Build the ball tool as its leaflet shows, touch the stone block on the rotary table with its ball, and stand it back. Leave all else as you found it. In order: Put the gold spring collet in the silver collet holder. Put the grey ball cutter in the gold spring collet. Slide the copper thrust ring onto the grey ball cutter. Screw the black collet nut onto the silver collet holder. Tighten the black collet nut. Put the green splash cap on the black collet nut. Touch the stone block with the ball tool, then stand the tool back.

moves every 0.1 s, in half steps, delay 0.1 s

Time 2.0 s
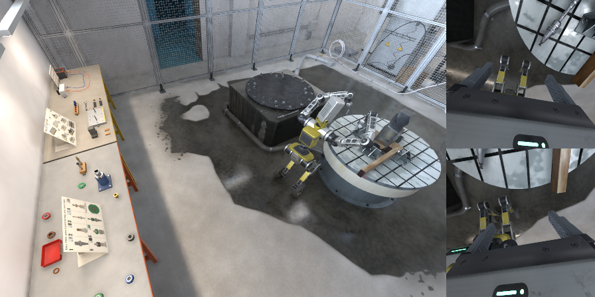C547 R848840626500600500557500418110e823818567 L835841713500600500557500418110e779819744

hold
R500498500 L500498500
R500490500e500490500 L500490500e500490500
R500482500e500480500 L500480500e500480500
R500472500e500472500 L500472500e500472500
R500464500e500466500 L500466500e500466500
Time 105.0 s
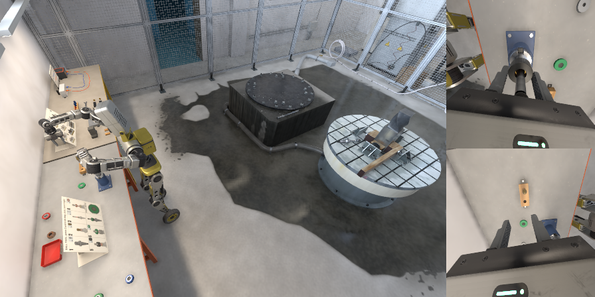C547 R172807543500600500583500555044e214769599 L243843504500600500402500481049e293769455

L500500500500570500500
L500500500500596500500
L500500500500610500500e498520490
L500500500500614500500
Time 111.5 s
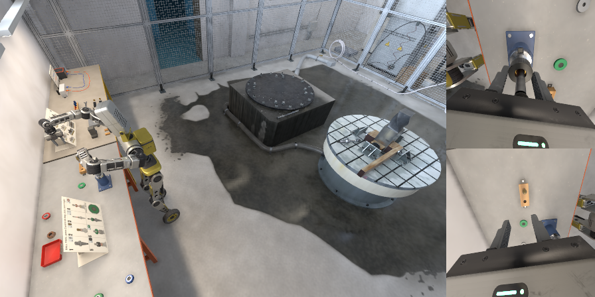C547 R172807543500600500583500555044e214769599 L243843504500600500402500481049e293770455

L500500500500566500500
L500500500500594500500
L500500500500608500500e499518491
L500500500500614500500
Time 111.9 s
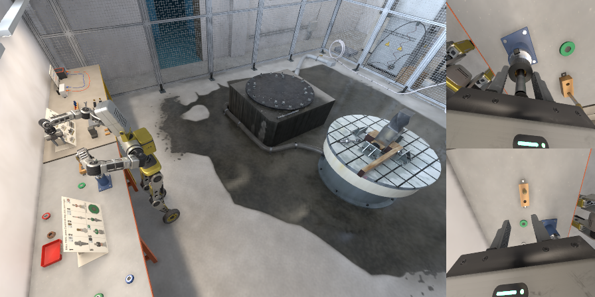C547 R172807543500600500583500555044e214769599 L243843504500600500405500533049e292773454

L500500500500614500500
L500500500500614500500
L500500500500616500500e498516494
L500500500500616500500
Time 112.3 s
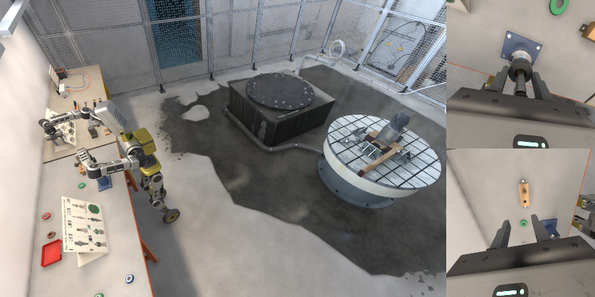C547 R172807543500600500583500555044e214769599 L242843504500600500472500596049e291778452

L500500500500614500500
L500500500500614500500e498516497
L500500500500616500500
L500500500500616500500
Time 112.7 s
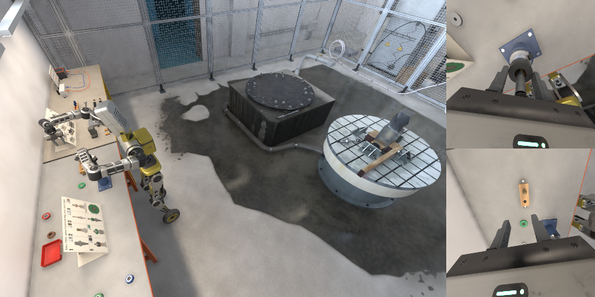C547 R172807543500600500583500555044e214769599 L242843504500600500545500589049e291782451

L500500500500614500500e501512494
L500500500500614500500
L500500500500614500500
L500500500500616500500e500508497
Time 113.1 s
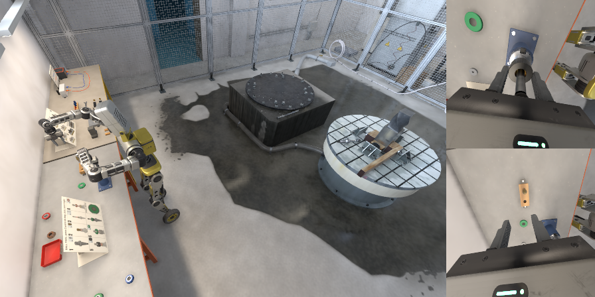C547 R172807543500600500583500555044e214769599 L243843504500600500597500525049e291785450

L500500500500616500500
L500500500500614500500
L500500500500614500500
L500500500500612500500e500508497
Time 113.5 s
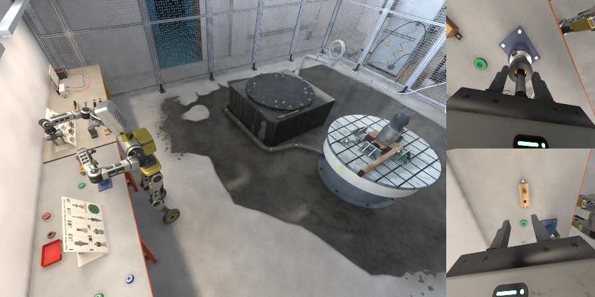C547 R172807543500600500583500555044e214769599 L243843504500600500583500444049e290788450

L500500500500600500500
L500500500500584500500
L500500500501572502500
L500500500501568502500
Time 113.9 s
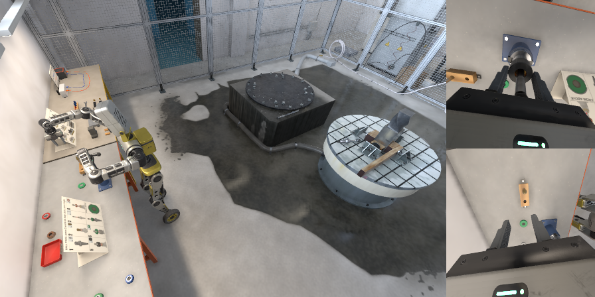C547 R172807543500600500583500555044e214768599 L243843504500600500527500404049e290789450

L500500500500566500500e500500500
L500500500500564500500
L500500500500562500500
L500500500500560500500
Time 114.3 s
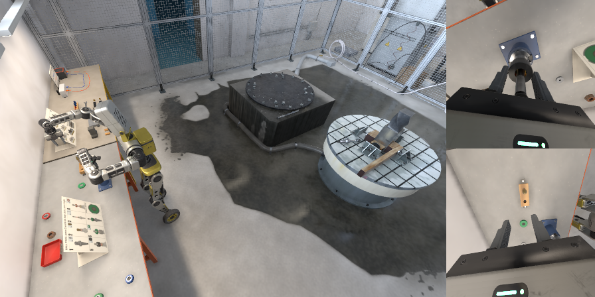C547 R172807543500600500583500555044e214768599 L243843504500600500475500403048e290790450

L500500500500546500490
L500500500500532500490
L500500500500518500490
hold
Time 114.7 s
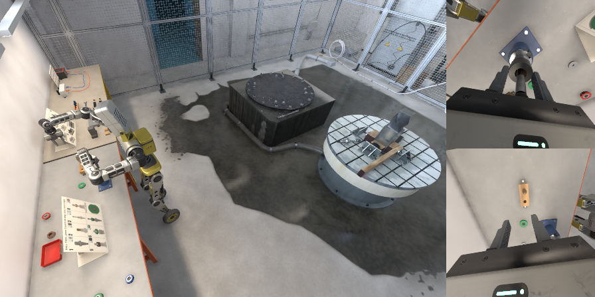C547 R172807543500600500583500555044e214768599 L243843504500600500453500412049e290791450

hold
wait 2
L500500500500508500500
L502500499500514500500
L502500499500524500500
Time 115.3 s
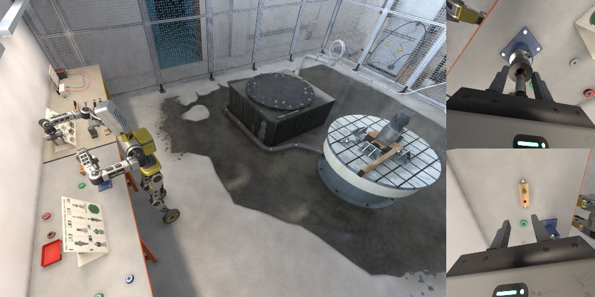C547 R172807543500600500583500555044e214768599 L243843504500600500449500414050e290791450

L502500499500530500500
L502500499500526500500e502496499
L500500500500518500500
L500500500500510500500
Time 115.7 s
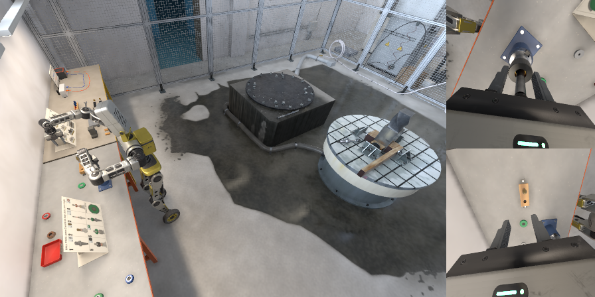C547 R172807543500600500583500555044e214769599 L243843504500600500436500423050e290791449

hold
L500500500500502500500
hold
L500500500500502500514
L500500500500502500513
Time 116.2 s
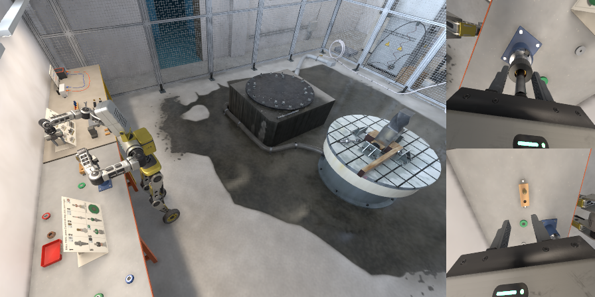C547 R172807543500600500583500555044e214769599 L243843504500600500434500424051e290791450

hold
hold
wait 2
L500500500500484500500
L500500500500464500500
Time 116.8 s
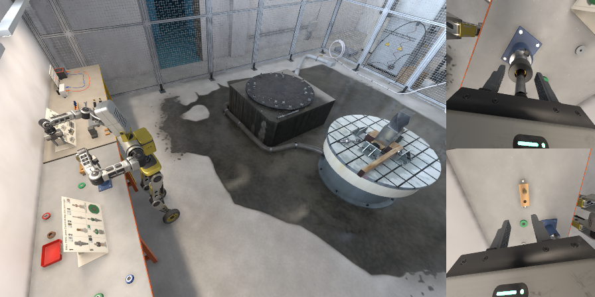C547 R172807543500600500583500555044e214769599 L243843504500600500437500422062e290791450

L500498500500438500500
L500498500500414500500e500488503
L500500500500398500500
L500500500500392500500
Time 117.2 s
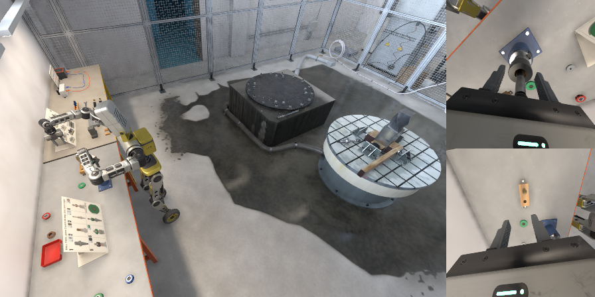C547 R172807543500600500583500555044e214769599 L243843504500600500491500400062e290789450

L498498501500390500500
L498498501500390500500e501486502
L500500500500392500500
L500500500500392500500
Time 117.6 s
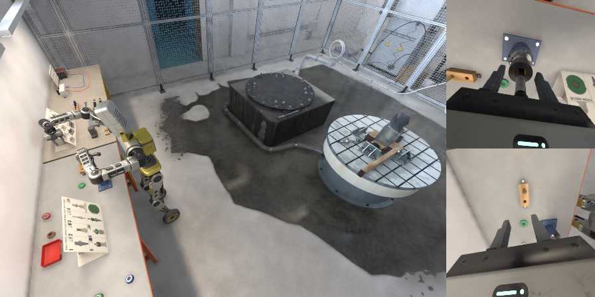C547 R172807543500600500583500555044e214769599 L243842504500600500558500419062e290787450

L499500498500390500500e501488502
L500500500500390500500
L500500500502390499500
L500500500502392499500e503486500
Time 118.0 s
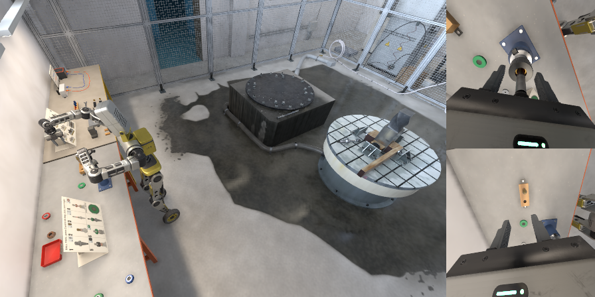C547 R172807543500600500583500555044e214769599 L243843504500600500599500487062e291786450

L499498498500392500500
L501498502500392500500
L501500502500394500500
L500500500500402500500e501484504
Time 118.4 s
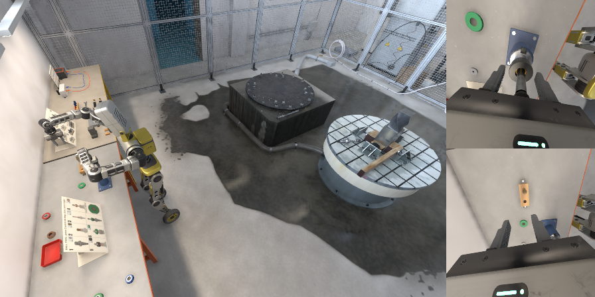C547 R172807543500600500583500555044e214769599 L243842504500600500572500569062e291783451

L500500500500424500500
L500500500500452500460
L500500500502476499460
L500500500502492499460
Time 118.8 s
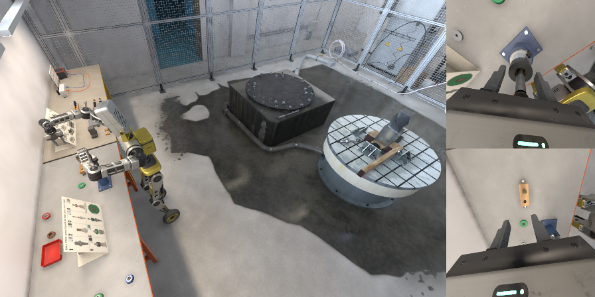C547 R172807543500600500583500555044e214768599 L243842504500600500540500592049e291781451

L500500500500500500490
L500500500500502500490
L500500500500512500490
L500500500500526500500
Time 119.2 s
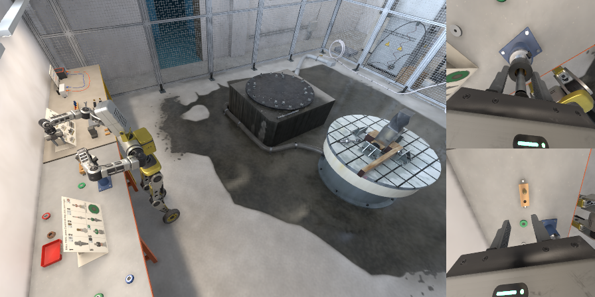C547 R172807543500600500583500555044e214768599 L243842504500600500540500591049e291781451

L500500500500544500500
L500500500500556500500
L498500501500560500500e500502500
L497500502501560502500
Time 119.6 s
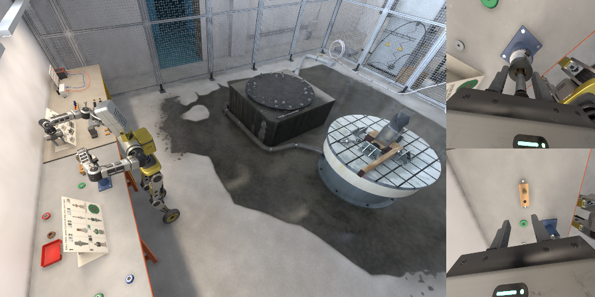C547 R172807543500600500583500555044e214769599 L243842504501600500566500575049e291782451

L498500501500562500500
L499500498500562500500
L499500498500562500500
L498500504501556502500
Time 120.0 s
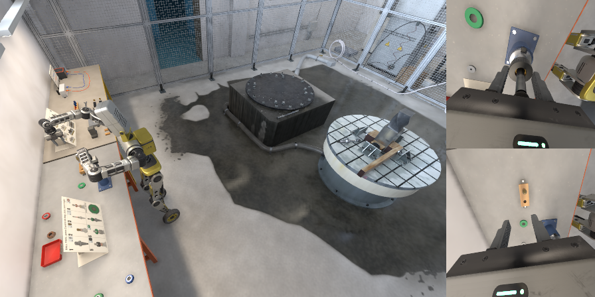C547 R172807543500600500583500555044e214769599 L243842503501600500592500539050e291784450

L498500504501542502500
L498500504501526502500e502498499
L500500503500512500500
L500500500500506500500
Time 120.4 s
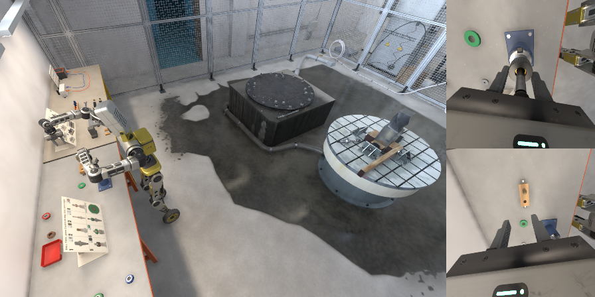C547 R172807543500600500583500555044e214769599 L243842504500600500599500514048e291784450

L500500500
hold
L500500500500504500500
L500500500500510500500
L500500500500518500500
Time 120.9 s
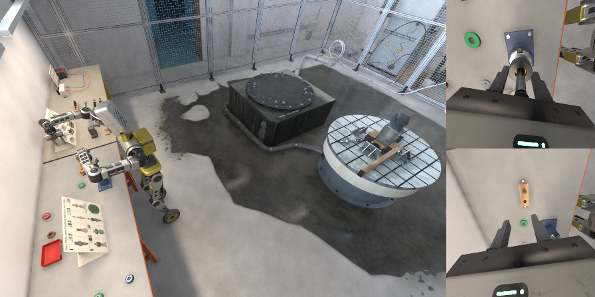C547 R172807543500600500583500555044e214769599 L243842504500600500599500511049e291785450

L500500500500530500500
L500500500500540500500
L502500499500546500500
L502500499500544500500
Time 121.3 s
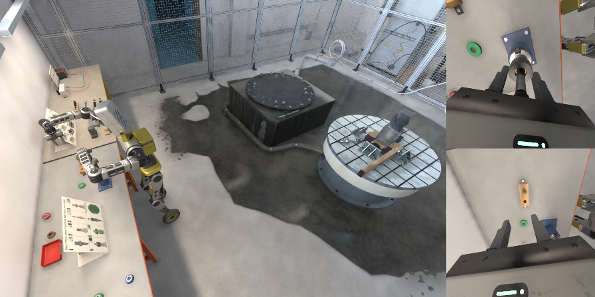C547 R172807543500600500583500555044e214769599 L242842504500600500599500487049e291786450

L501500502500534500500
L500500497499520498500
L502500499500510500500
hold
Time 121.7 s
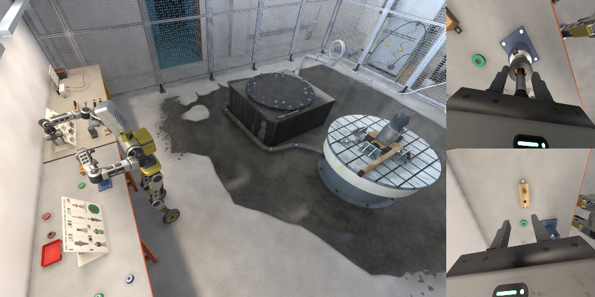C547 R172807543500600500583500555044e214769599 L243842504500600500595500469048e291787450

hold
hold
L502500499500504500500
L502500499500514500500e500492503
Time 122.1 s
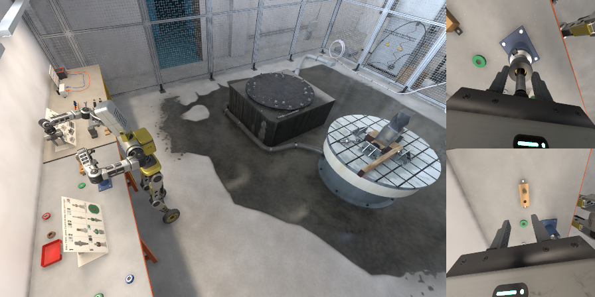C547 R172807543500600500583500555044e214769599 L243842504500600500594500466048e291787450

L502500499499528498500
L502500499499538498500
L502502499500544500500
L502502499500542500500
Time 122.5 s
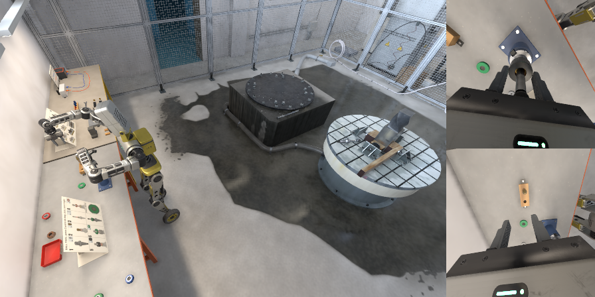C547 R171807543500600500583500555044e214769599 L243842504500600500584500446050e291787450

L502500499499532498500
L502500499499522498500
hold
L502500499500504500500
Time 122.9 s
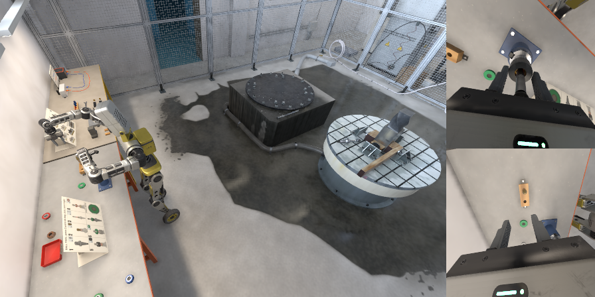C547 R172807543500600500583500555044e214769599 L243842504500600500573500432049e290787450

hold
hold
L502500499500506500500
L502500499500514500500
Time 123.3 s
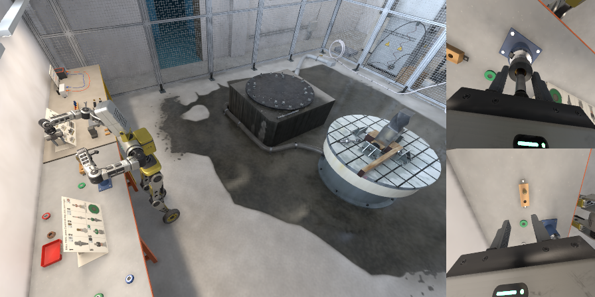C547 R171807543500600500583500555044e214769599 L243842504500600500572500430049e291788450

L503500498500526500500
L503500498500536500500
L502500496500540500500
L500500497499542498500e500498500
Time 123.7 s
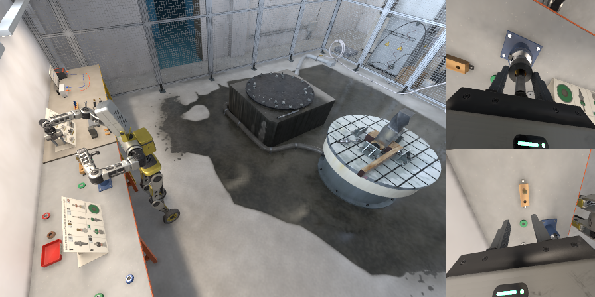C547 R171807543500600500583500555044e214769599 L243842504500600501551501414050e291789449

L500500497497534500500
L500500497498522501500
L502500496500512500500
hold
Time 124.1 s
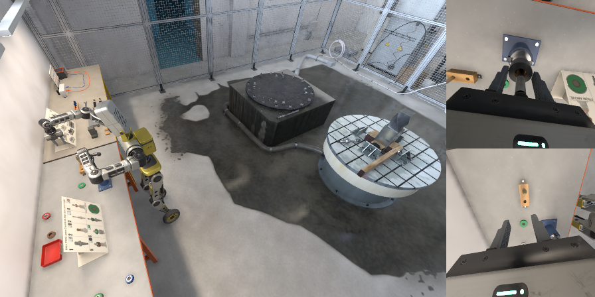C547 R172807543500600500583500555044e214769599 L243842504500600501537500407049e291788450

L500500497
hold
hold
L500500497498506501500
L500500497498514501500
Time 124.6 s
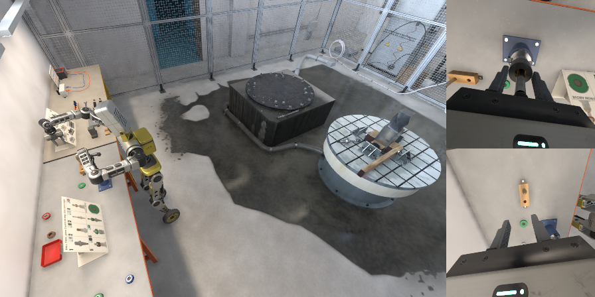C547 R172807543500600500583500555044e214769599 L243842504500600500536500407049e291788450

L499500496500526500500
L499500496499536498500
L499502496497540500500
L498500497498538501500
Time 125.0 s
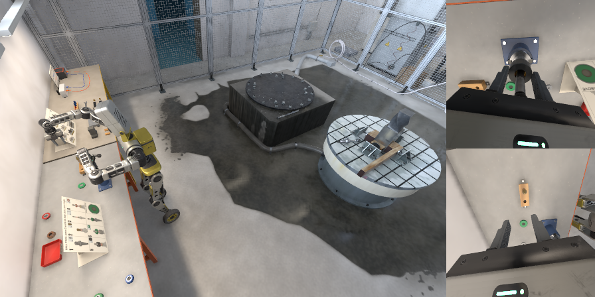C547 R172807543500600500583500555044e214768599 L243842504501600500513500401048e290789450

L498500497498532501500
L500500497500524500500
L502500496
L502500496499506498500
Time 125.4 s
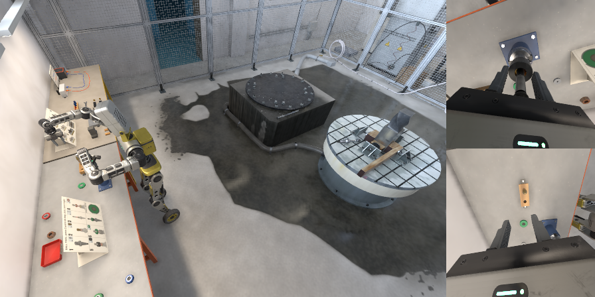C547 R171807543500600500583500555044e214769599 L243842504500600500497500400049e290790450

hold
L502500496
L502500496498502501500
L502500496498508501500
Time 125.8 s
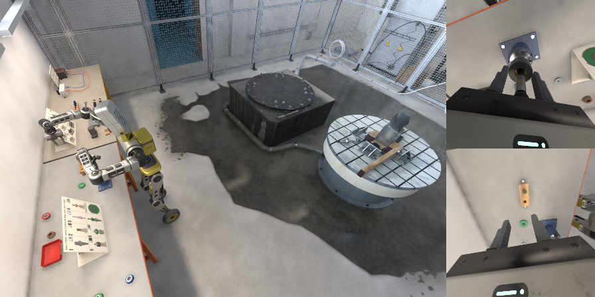C547 R171807543500600500583500555044e214768599 L243842504499600500495500400049e290790450

L502500496499516498500
L502500496499528498500e500492503
L499500496497538500500
L498500497498542501500
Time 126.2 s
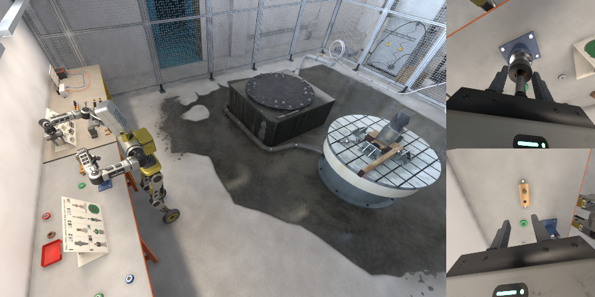C547 R172807543500600500583500555044e214769599 L243842504500600500477500403049e290789450

L502500496500542500500
L504500495500532500500
L502500496499520498500
L500500497497512500500
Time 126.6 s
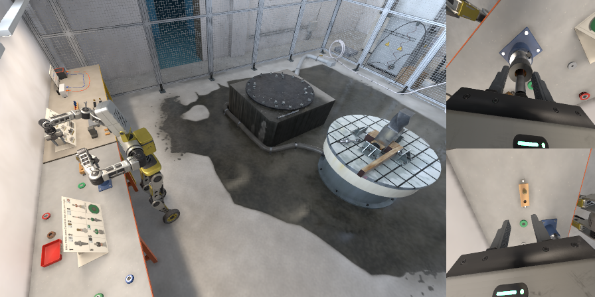C547 R172807543500600500583500555044e214769599 L243842504500600500456500410049e290790449

hold
hold
hold
L499500498500502500514
L499500498500502500513
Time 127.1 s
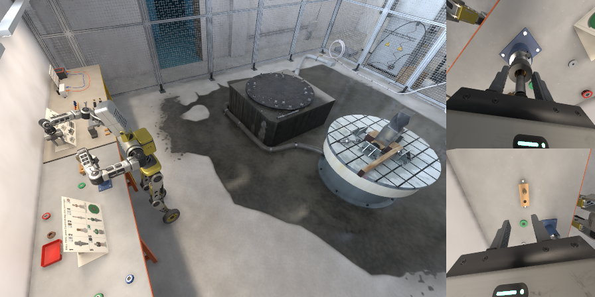C547 R172807543500600500583500555044e214769599 L243842504500600499454500411049e290790449

hold
L500500500
hold
hold
L500500500500482500500
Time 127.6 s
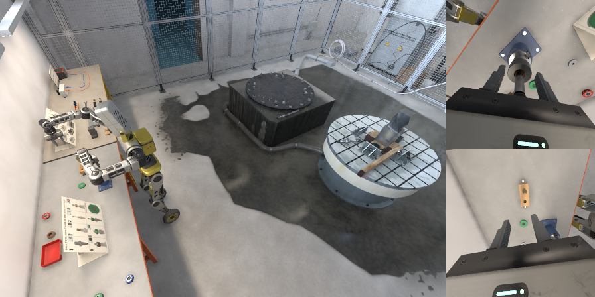C547 R172807543500600500583500555044e214769599 L243842503500600499454500411062e290790449

L500500500500462500500
L500500500500432500500
L498500501500406500500e500486503
L500500503500392500500
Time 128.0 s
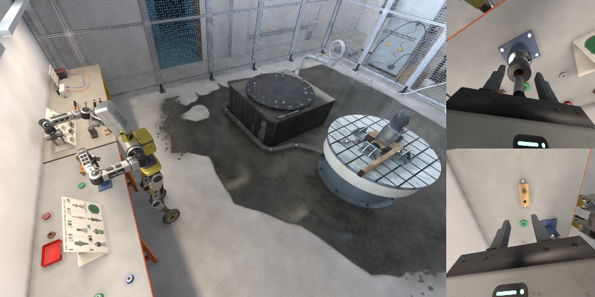C547 R172807543500600500583500555044e214769599 L243842503500600500509500400062e290789450

L500500503500388500500
L500502503500386500500
L498500501500386500500e501488502
L498500501501386502500
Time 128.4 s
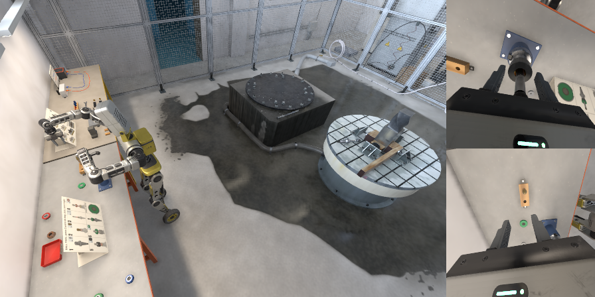C547 R172807543500600500583500555044e214769599 L243843504500600500580500440062e290787450

L500498500500384500500
L500500500500384500500e501488502
L500500500500386500500
L500500500500386500500
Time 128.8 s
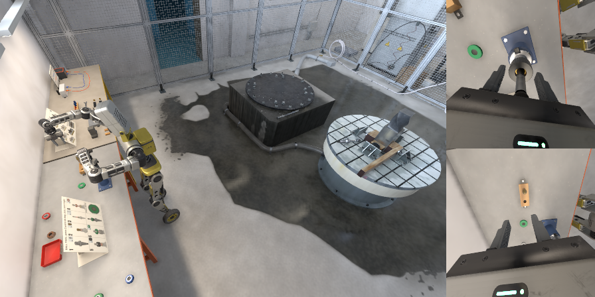C547 R172807543500600500583500555044e214769599 L243843504500600500599500511062e291785450

L500500500500386500500e501484504
L500500500500388500500
L500500500500396500500
L500500500500420500500
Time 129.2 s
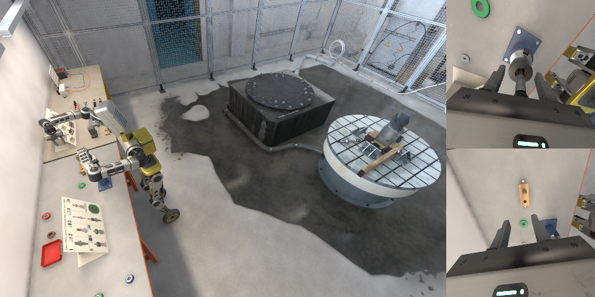C547 R172807543500600500583500555044e214769599 L243842504500600500560501580062e291782451

L500500500500448500460e503490500
L500500500500474500460
L500500500500492500460
L500500500502498499490
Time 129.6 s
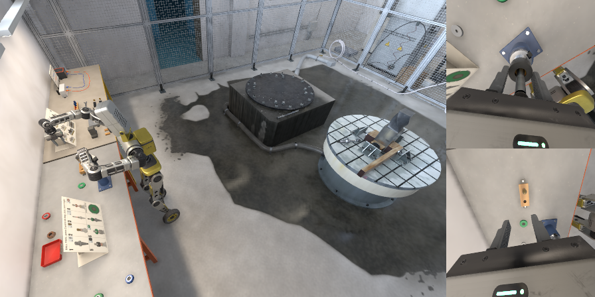C547 R172807543500600500583500555044e214769599 L243842504500600499538501592048e291781451

L500500500502502499490
L500500500500514500490
L500500500500526500500
L500500500500544500500
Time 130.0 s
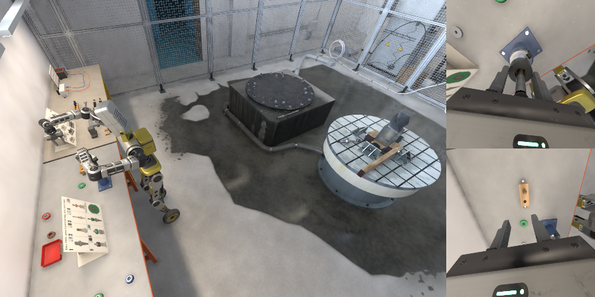C547 R172807543500600500583500555044e214769599 L243842504500600500545500589049e291781451

L500500500500554500500
L500500500500560500500e500504497
L500500500500562500500
L500500500500562500500
